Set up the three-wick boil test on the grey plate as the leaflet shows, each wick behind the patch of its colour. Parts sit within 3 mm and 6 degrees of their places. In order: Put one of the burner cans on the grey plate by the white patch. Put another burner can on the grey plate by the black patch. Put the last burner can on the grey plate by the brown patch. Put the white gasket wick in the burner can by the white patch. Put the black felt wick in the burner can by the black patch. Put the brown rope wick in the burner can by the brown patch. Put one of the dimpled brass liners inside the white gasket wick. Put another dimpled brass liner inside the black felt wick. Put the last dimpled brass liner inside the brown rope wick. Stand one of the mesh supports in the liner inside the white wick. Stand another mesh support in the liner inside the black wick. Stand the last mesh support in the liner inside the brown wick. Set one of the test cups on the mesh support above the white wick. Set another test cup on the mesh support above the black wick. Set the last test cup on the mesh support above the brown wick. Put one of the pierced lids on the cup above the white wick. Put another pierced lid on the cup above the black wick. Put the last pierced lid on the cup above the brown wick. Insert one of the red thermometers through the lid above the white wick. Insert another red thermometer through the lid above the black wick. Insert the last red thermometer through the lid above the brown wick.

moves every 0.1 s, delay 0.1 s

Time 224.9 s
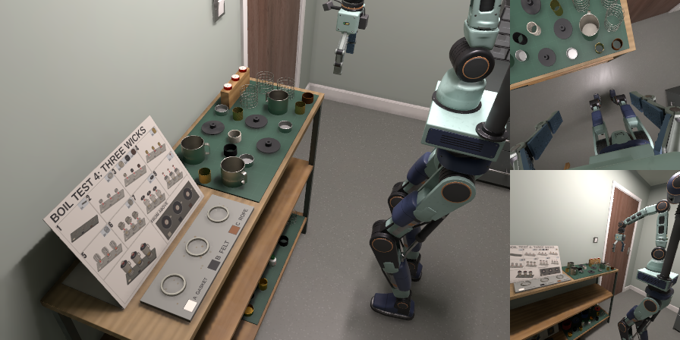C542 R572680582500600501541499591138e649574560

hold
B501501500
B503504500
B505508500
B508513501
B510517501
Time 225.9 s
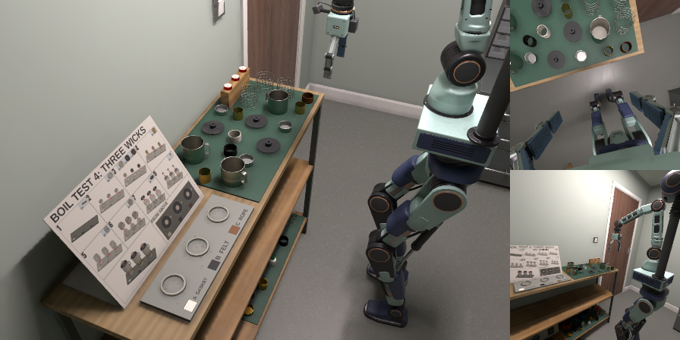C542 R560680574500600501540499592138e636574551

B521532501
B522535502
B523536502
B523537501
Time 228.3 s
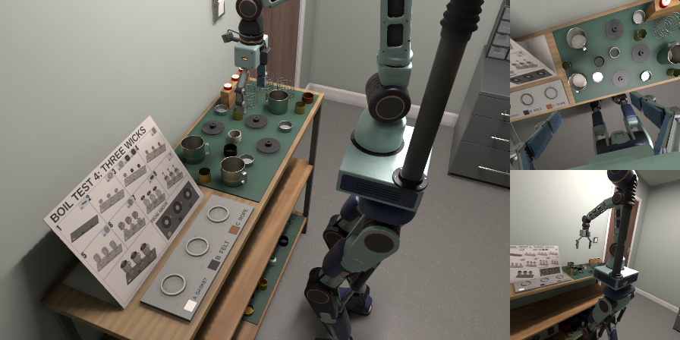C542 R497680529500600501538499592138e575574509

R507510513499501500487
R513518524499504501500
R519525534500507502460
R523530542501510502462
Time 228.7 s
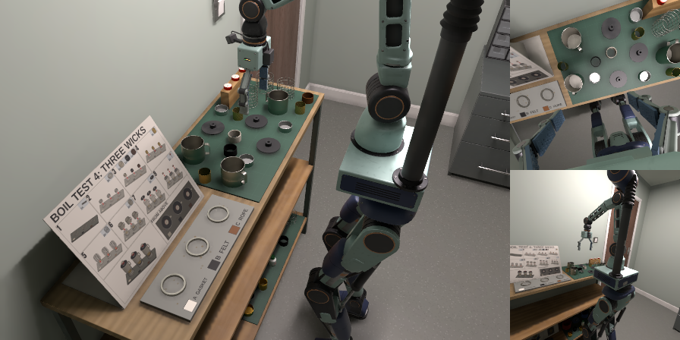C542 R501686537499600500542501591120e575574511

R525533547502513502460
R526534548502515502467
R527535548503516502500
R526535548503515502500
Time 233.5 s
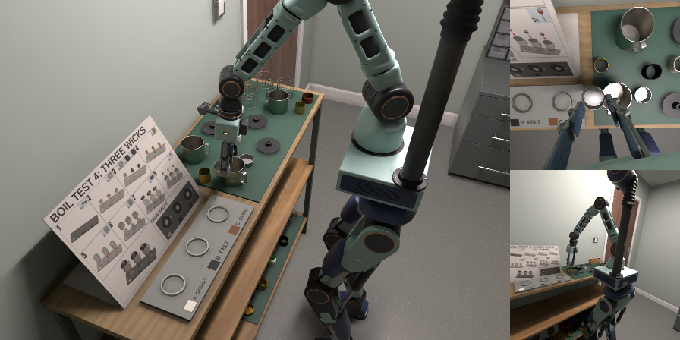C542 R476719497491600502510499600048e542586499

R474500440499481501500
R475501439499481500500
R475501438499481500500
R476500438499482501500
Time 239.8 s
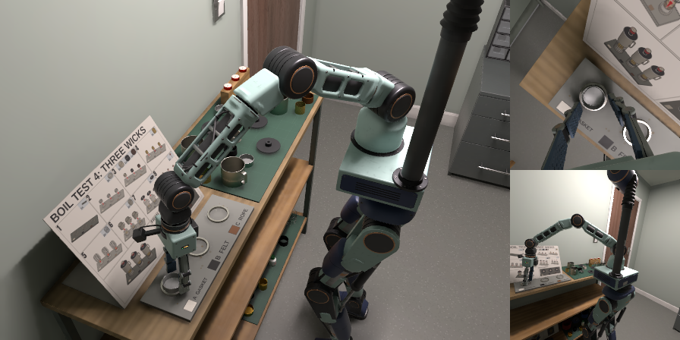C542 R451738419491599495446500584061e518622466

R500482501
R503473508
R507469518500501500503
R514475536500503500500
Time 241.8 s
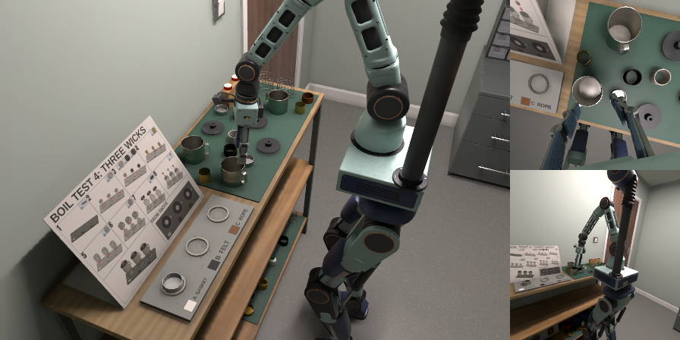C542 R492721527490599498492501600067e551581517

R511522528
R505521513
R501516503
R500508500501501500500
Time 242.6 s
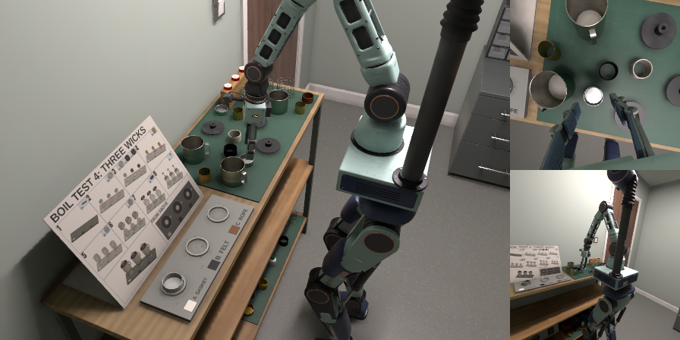C542 R496730538490599499494500600067e545585523

R496495498500491500500
R493491497500484500500
R495498499500488500500
R497507500
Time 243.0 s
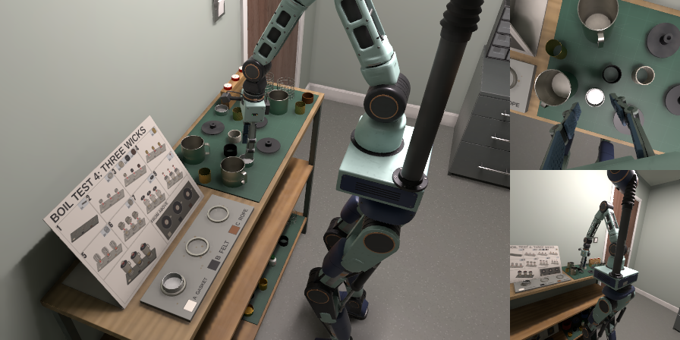C542 R494728537490599498480500598067e546585524

R499508500
R500503499500500500500
hold
hold
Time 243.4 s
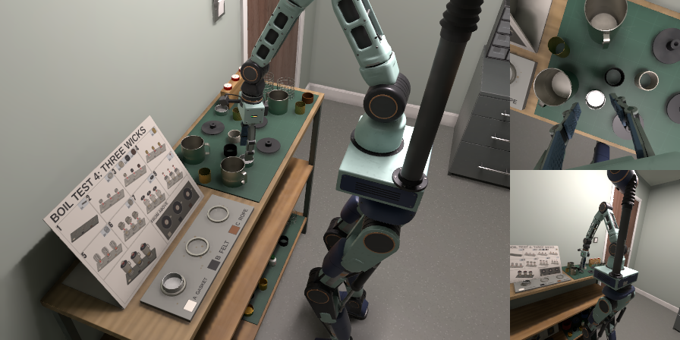C542 R493731537490600498478500598067e544586525

R500504501
R500510501
R500517500
R500519500
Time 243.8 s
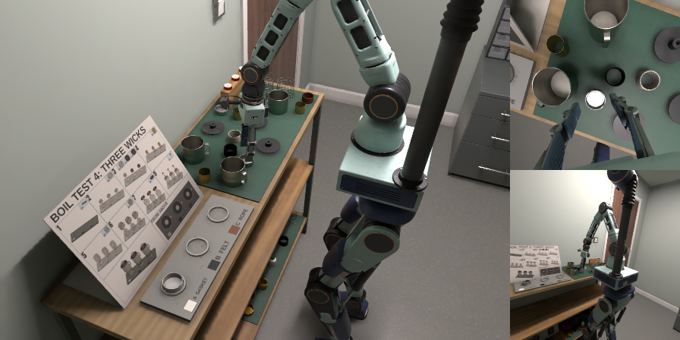C542 R494733537490600498478500598067e541588526

R500516500
R500510500
R500505500
R500502500500500500475
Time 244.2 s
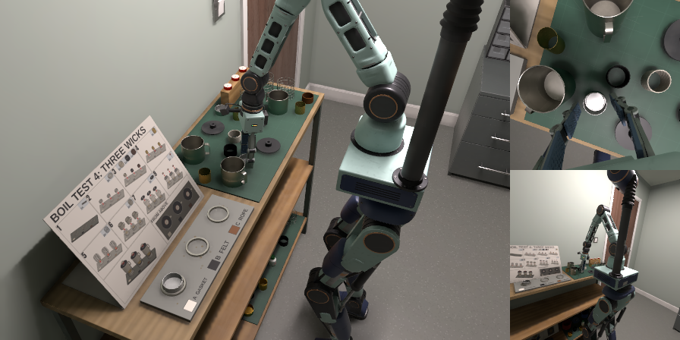C542 R493740537490600498478500598067e537591528

hold
hold
hold
hold
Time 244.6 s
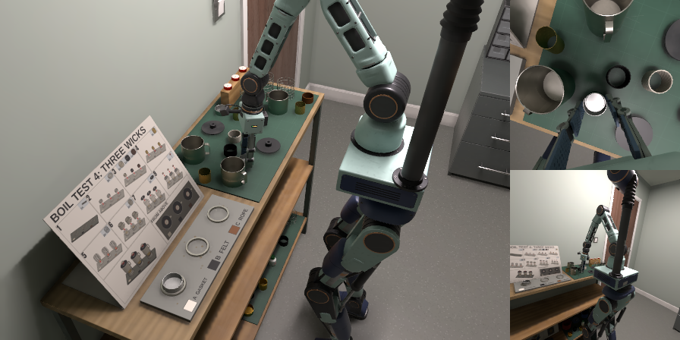C542 R493740537490600498478500598049e537591528

hold
R500499500500500500493
R500492500500500500504
R500482500
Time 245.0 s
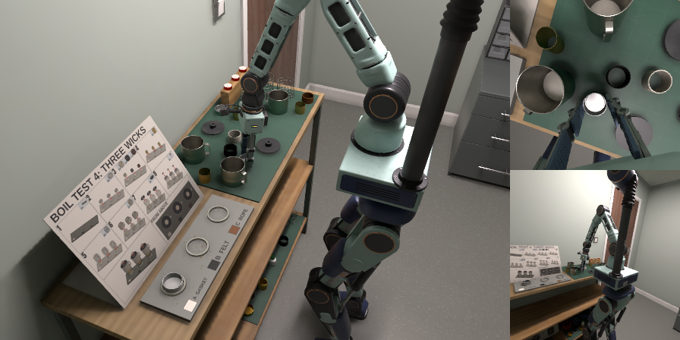C542 R493738537490600498478500598048e538590528

R500469500
R500460498
R496462488
R491471476500499500500
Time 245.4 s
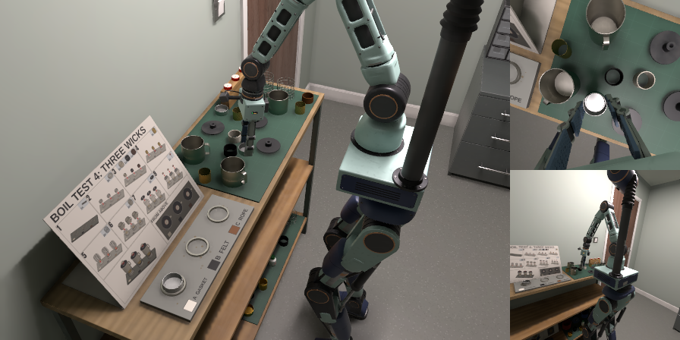C542 R493724535490599498479500598048e549583522

R484482459500497499500
R479492445500496499500
R477499438500496500500e487504474
R477502437499495501500
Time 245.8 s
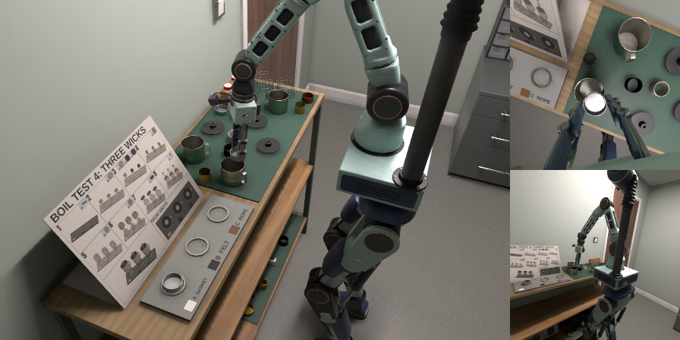C542 R485719513491600498474499597048e548582511

R477502438499495501500
R477502438499495500500
R477503438499495500500
R477503438499494500500
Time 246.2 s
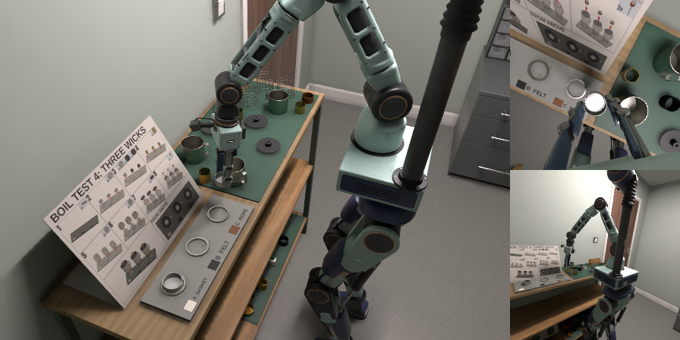C542 R475720486491600497467500594048e540587501

R477502438500494501500
R477503439500495501500
R478507440499496501500
R480512446499497500500
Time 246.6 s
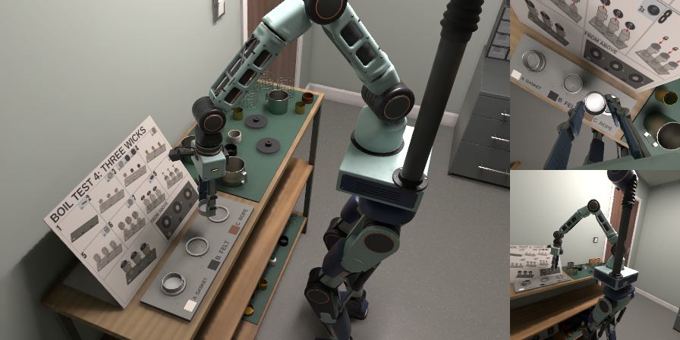C542 R465721460491600497459500591048e531595489

R485520461499498501500
R491525477
R496523490
R499516499
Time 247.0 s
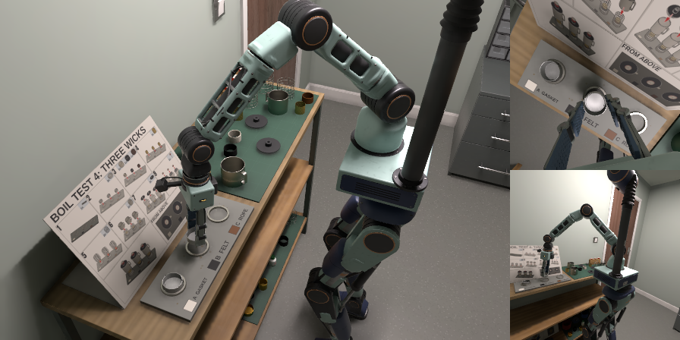C542 R460731447491600496458500591048e525603481

R500509501
hold
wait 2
R500501501
R501504500
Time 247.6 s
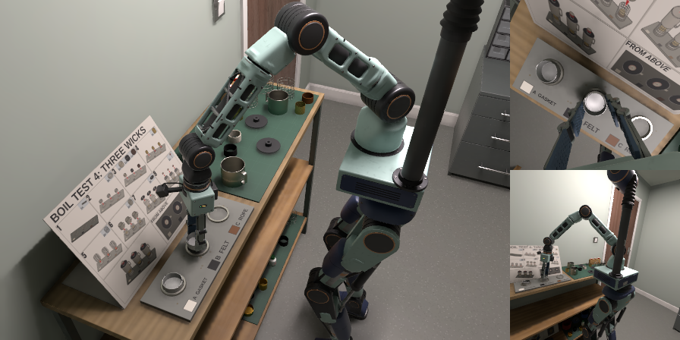C542 R460733447491599496458500591048e524604481

R501506500
R500506500
R500505500
R500505500
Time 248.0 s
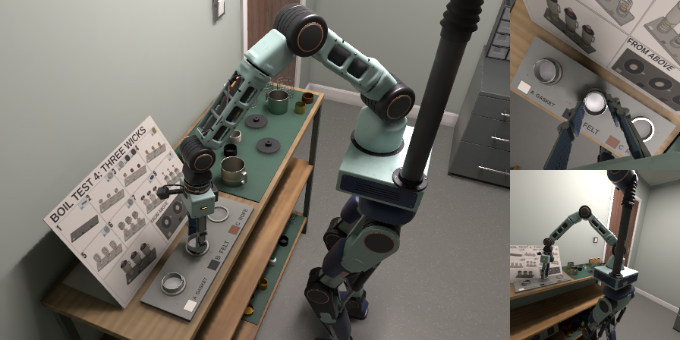C542 R460735448491599496458500591048e523606481

R500506500
R500506500
R500505500
hold
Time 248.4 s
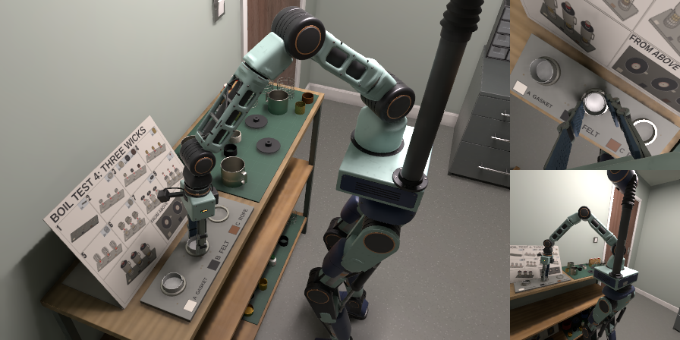C542 R460738448491599496458500591048e522607480

R500500500
hold
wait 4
R500500500500500500512
hold
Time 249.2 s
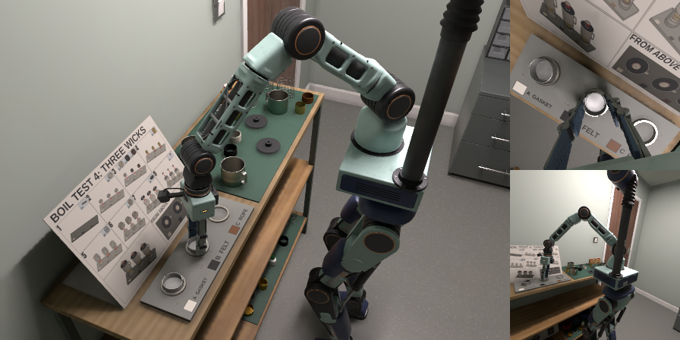C542 R460738448491599496458500591049e522607480

hold
hold
R500497500
R500489500
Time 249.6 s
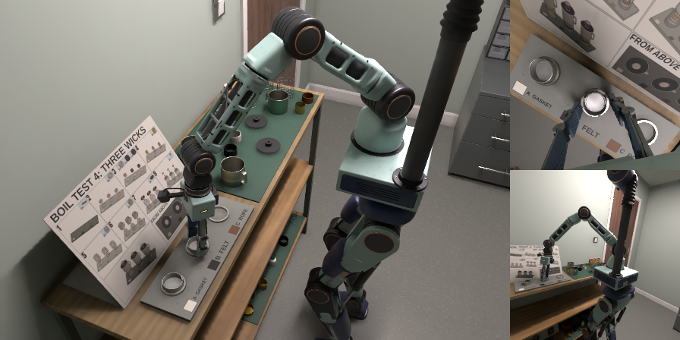C542 R460738448491599496458500591061e522607480

R501481503
R504473514500501500500
R508472529500503500504
R512477547500508500500
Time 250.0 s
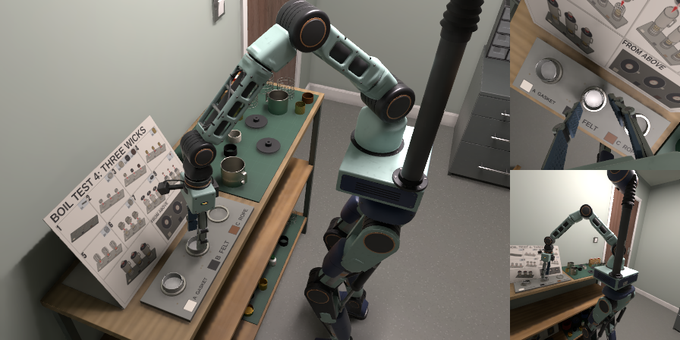C542 R462727454490599496460500591061e528599485

R515484560500513500507
R516490566500519501500
R515493567500523502500
R513494568500526502500
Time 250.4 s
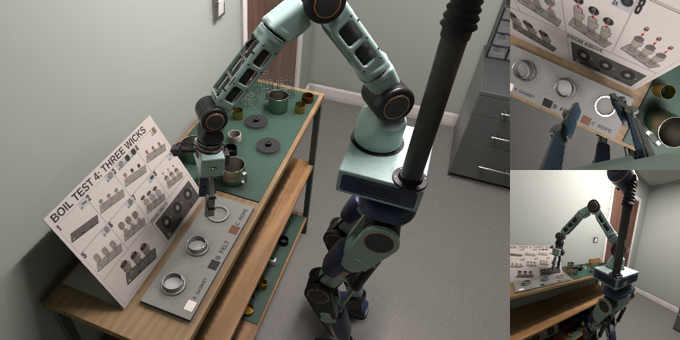C542 R468722478487599497481500598068e537589497

R511494569500527502500
R510494570501527502500
R509494569501527502500
R506493569502527502500
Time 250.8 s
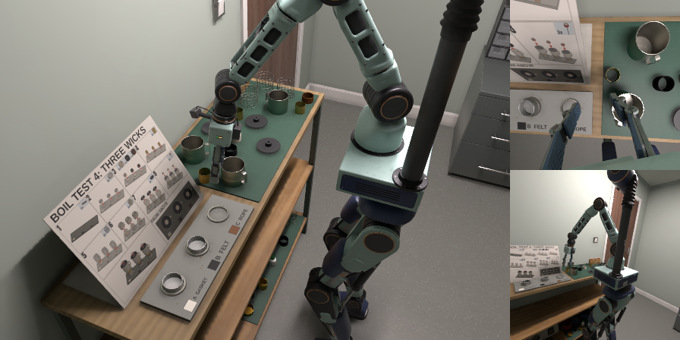C542 R473719508484599503520501598068e543585505

R505493570502527502500
R503494569502527502500
R502494570502527502500
R500494570502527501500
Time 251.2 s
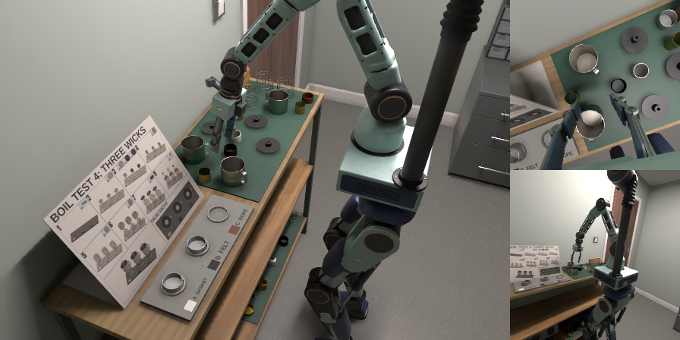C542 R475717538483598511558501581068e543585511

R499494570503527501500
R498494570503527501500
R496494569503527501500
R494494570503526501500
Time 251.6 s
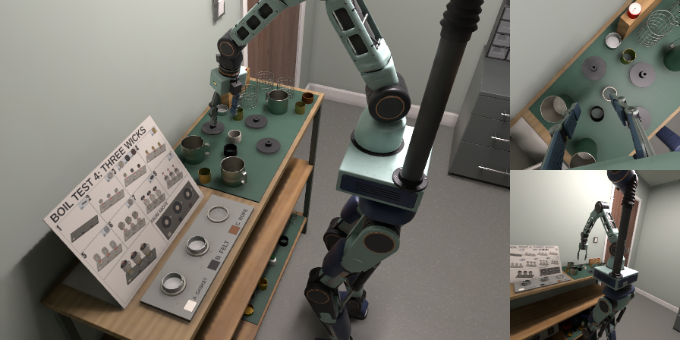C542 R474713572489597521588500547068e536590517

R492495567503523501500
R491498566503518501500
R491503561503512501500
R493512549502507501500
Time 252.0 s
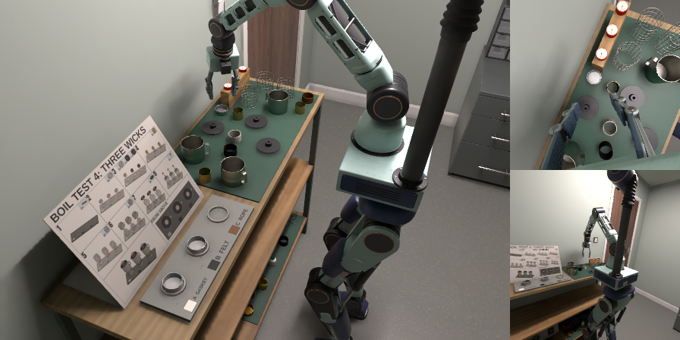C542 R471712597495597526598500522068e526600527

R495518533501503501500
R497519515
R498515503
R499508499
